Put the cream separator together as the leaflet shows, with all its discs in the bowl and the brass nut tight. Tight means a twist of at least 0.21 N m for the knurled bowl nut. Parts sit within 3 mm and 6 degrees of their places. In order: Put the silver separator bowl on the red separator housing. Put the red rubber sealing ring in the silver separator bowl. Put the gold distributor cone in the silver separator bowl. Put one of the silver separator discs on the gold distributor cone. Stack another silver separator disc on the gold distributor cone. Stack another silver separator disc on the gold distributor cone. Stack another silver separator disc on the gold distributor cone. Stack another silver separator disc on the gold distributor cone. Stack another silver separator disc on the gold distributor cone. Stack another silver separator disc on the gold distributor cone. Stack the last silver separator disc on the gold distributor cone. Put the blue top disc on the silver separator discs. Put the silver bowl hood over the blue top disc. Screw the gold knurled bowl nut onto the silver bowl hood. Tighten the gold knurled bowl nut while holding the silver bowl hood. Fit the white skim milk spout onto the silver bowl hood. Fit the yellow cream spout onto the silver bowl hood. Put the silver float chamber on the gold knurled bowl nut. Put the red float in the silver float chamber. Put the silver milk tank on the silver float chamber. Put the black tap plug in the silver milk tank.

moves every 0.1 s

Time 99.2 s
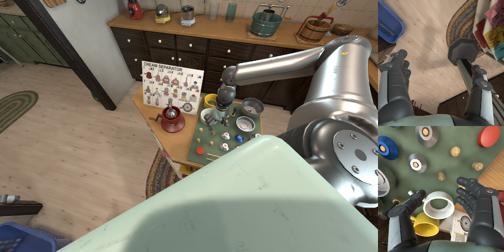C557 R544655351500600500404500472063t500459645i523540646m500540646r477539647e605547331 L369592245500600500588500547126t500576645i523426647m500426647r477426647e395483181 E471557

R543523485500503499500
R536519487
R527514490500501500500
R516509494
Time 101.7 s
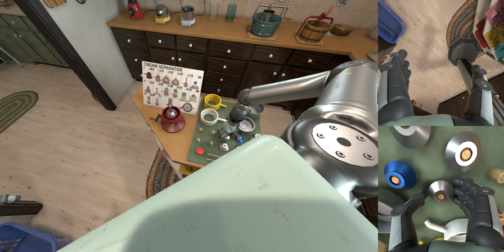C557 R561676345499600500403499475052t500465645i523533647m500535647r477531647e614556323 L369592245500600500588500548126t500576645i523426647m500426647r477426647e394483182 E471557

Rt500507498m500496499r500499499
Ri500498499
Rt500507499i500497500m500492499r500497500
Ri500497500
Rm500491499r500498500
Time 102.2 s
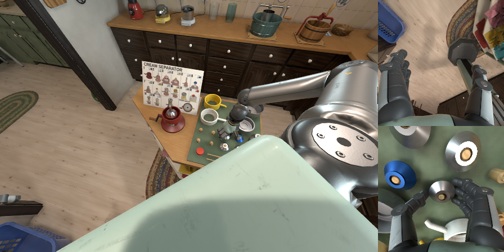C557 R561676345499600500403499475051t500467644i523529646m500536647r477529646e614556323 L369592245500600500588500548126t500576645i523426647m500426647r477426647e394483182 E471557

R500498499i500498500m500490499r500498500
R500491500t500507499
R499481500
R495472501
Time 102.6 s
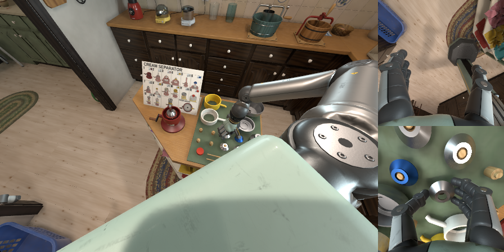C557 R561670346499600500403499475050t500467645i523528646m500535647r477528646e615555321 L369592245500600500588500547126t500576645i523426647m500426647r477426647e394483181 E471557

R488467503
R475468507
R463472512
R457475514
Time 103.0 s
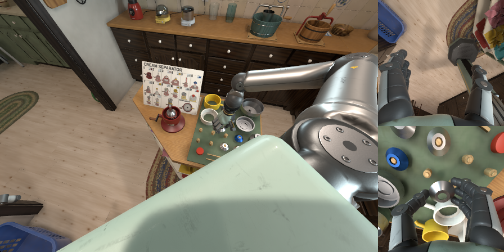C557 R548657350499600500403499475050t500467645i523528646m500535647r477528646e611552326 L369592245500600500588500548126t500576645i523426647m500426647r477426647e394483182 E471557

R456476514
R457476513e465490528
R457476513
R457475514
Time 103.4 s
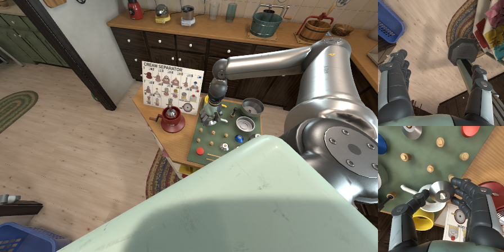C557 R529647356499600500403499475050t500467645i523528646m500535647r477528646e597549337 L369592245500600500588500547126t500576645i523426647m500426647r477426647e394483181 E471557

R457475514
R457476513e457478519
R457476513e456469516
R458475514e457473512
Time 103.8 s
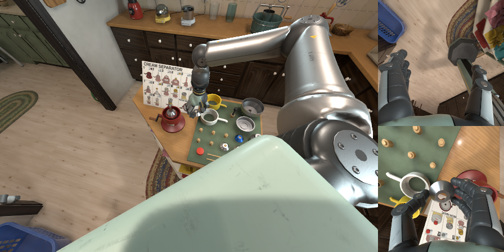C557 R510636363499600499403499475050t500467645i523528646m500535647r477528646e579539345 L369592245500600500588500547126t500576645i523426647m500426647r477426647e395483181 E471557

R457476513e455477509
R457479514e453480507
R456482515e453486505
R454489515
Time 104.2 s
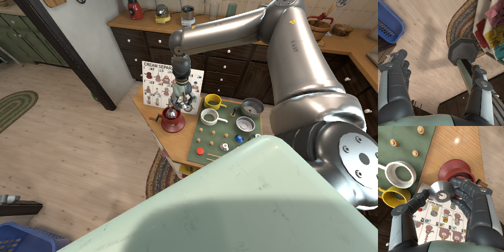C557 R490628370499600499403499475050t500467645i523528646m500535647r477528646e560531349 L369592245500600500588500547126t500576645i523426647m500426647r477426647e395483181 E471557

R454497515
R460507513
R470515509
R484520504
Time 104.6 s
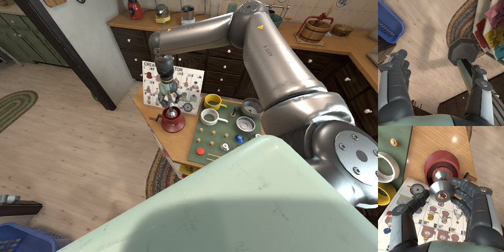C557 R475632374499600499403499475050t500467645i523528646m500535647r477528646e541534349 L369592244500600500588500547126t500576645i523426647m500426647r477426647e395483181 E471557

R496519501
R502511500
hold
hold
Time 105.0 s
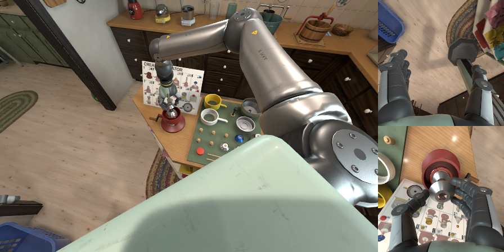C557 R474637375499600499403499475050t500467645i523528646m500535647r477528646e538537349 L369592244500600500588500547126t500576645i523426647m500426647r477426647e395483181 E471557

hold
R501504500500500502500
R502508500500500503500
R502512500
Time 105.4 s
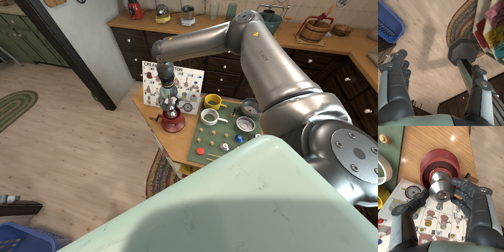C557 R474639375497600499403496475050t500467645i523528646m500535647r477528646e540538349 L369592244500600500588500547126t500576645i523426647m500426647r477426647e395483181 E471557

R502515499
R502519499
R501521499e494510500
R501519499
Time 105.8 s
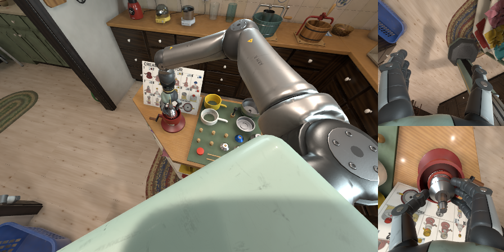C557 R474648375497600499403497475050t500467645i523528646m500535647r477528646e539543350 L369592244500600500588500548126t500576645i523426647m500426647r477426647e395483181 E471557

R501513500
R501506499
R501501499
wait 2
Rt500503500m500495499
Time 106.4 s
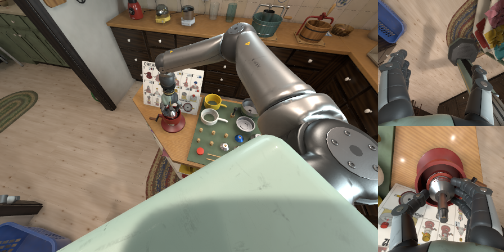C557 R474650375497600499403496475050t500467645i523528646m500535647r477528646e538545350 L369592244500600500588500547126t500576645i523426647m500426647r477426647e395483181 E471557

Rt500501500m500500501r500500501
Rt500499500i500501500m500501500r500501500
hold
Rt500499500i500502500m500501500r500502500
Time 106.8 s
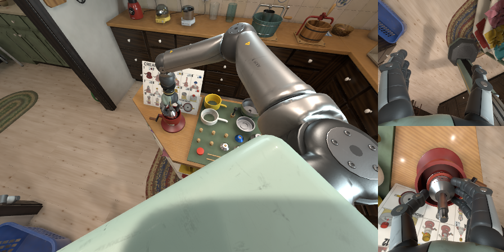C557 R474650375496600499403496475053t500466645i523528646m500537647r477529647e538545350 L369592244500600500588500547126t500576645i523426647m500426647r477426647e395483181 E471557

Rt500499500i500502500m500501500r500502500
Rt500495500i500506500m500505500r500506500
Rt500493500i500510500m500506499r500510500
Rm500504499
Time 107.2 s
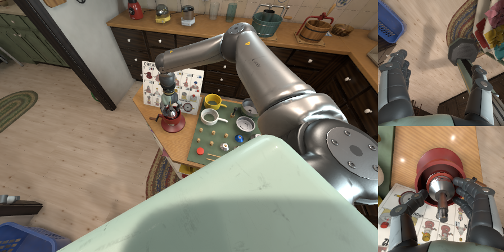C557 R474650375496600499403496475061t500462645i523534646m500541647r477534647e538545350 L369592244500600500588500547126t500576645i523426647m500426647r477426647e395483181 E471557

Rm500501499
Rm500498500
hold
Rm500498500
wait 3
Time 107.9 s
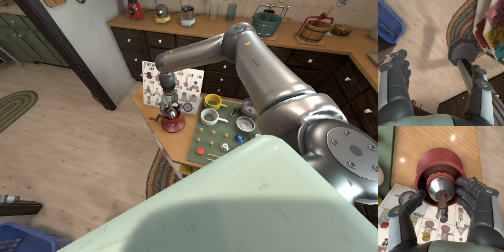C557 R474650375496600499403496475064t500459645i523539646m500540646r477539647e538545350 L369592244500600500588500547126t500576645i523426647m500426647r477426647e395483181 E471557

R501494499
R501485499
R502473500
R502462500
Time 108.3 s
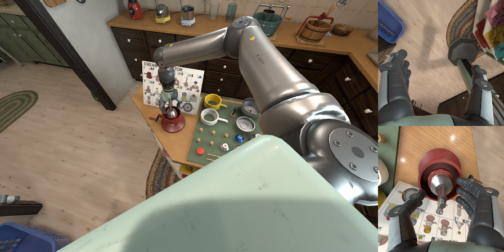C557 R474642375496600500403496475064t500459645i523539646m500540646r477539647e540541350 L369592244500600500588500547126t500576645i523426647m500426647r477426647e395483181 E471557

R506458497
R513461492500499500500e515475498
R525472486499498499500e525482499
R538486479499498499500e538490499
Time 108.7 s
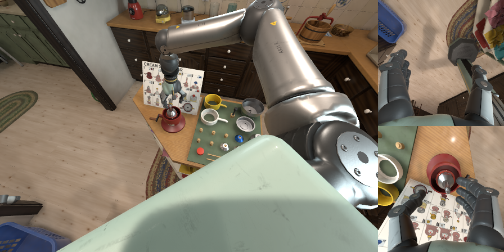C557 R482628371497600499404497473064t500459645i523539646m500540646r477539647e548532349 L369593244500600500588500547126t500576645i523426647m500426647r477426647e395483181 E471557

R546500474500498499500
R548508473500497499500
R546514474500496500500
R544520474500497499500
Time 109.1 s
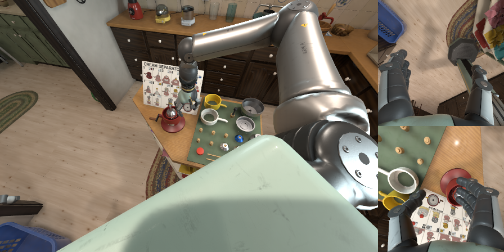C557 R501632359497600500405497469064t500459645i523539646m500540646r477539647e568533348 L369592245500600500588500548126t500576645i523426647m500426647r477426647e395483181 E471557

R542523474499497499500
R542523475499497499500e534511491
R543524475500497499500e534511489
R543523475501496499500e535512487
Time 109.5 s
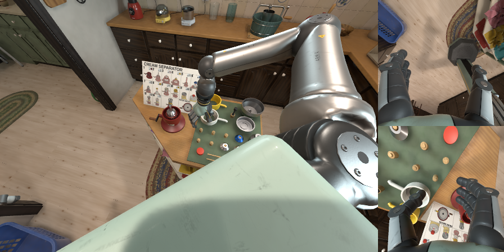C557 R520643348499600500407499465064t500459645i523539646m500540646r477539647e584538343 L369592245500600500588500548126t500576645i523426647m500426647r477426647e395483181 E471557

R542524474500496500500
R542524474500497500500
R542524475500497499500e538522478
R542523475500497499500
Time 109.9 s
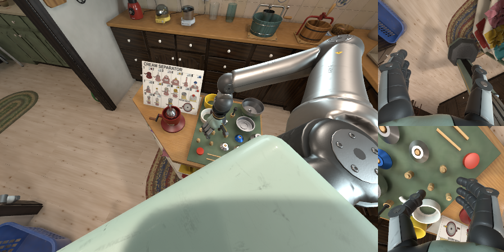C557 R538653338500600500408500460064t500459645i523539646m500540646r477539647e600546335 L369592245500600500588500548126t500576645i523426647m500426647r477426647e395483181 E471557

R541523475500497499500
R539522476
R534519479500498500500
R525514485
